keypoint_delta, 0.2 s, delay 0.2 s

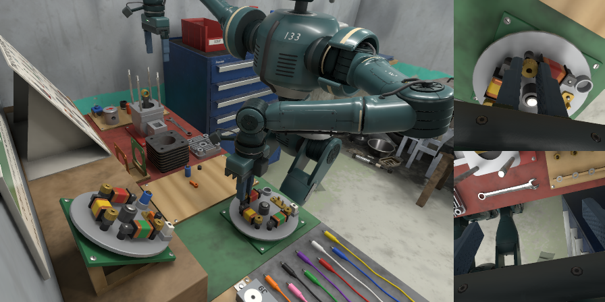R -227 266 1013, 0 100 0, -62 0 79, 110. L 68 463 533, 0 100 0, 62 0 79, 17. Base. Camera 525, 3 54 84, 100 -5 0

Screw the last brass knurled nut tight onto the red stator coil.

R500500500 L500505500490500487510500513 B500500500
